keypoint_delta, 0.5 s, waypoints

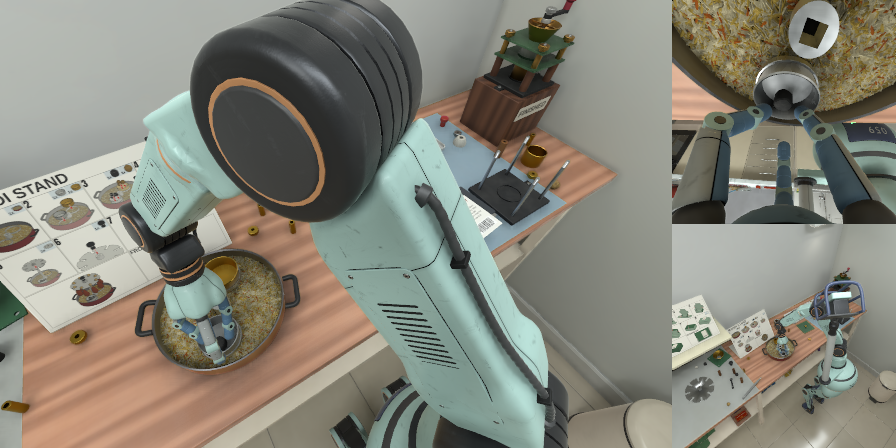R -219 568 183, 11 93 -35, 99 -12 -2, 44, tips 0 -25 147, 15 15 156, -39 22 147. Base. Head -32 52. Camera 650, 0 79 62, 100 0 0

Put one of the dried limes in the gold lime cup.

R538473547500501502500501499t500499501i499500500m500500500 B500500500
